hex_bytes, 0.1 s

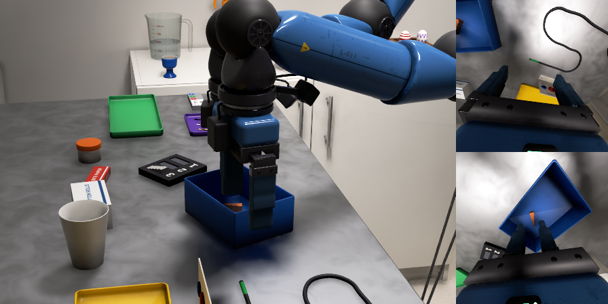R 6 454 1040, 0 100 0, -8 0 -100, 30. L 23 401 826, 0 100 0, 33 0 -95, 94. Camera 528, 0 37 93, 100 0 0

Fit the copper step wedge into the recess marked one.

81181F8597EC7F9775AE4800800800800800800000
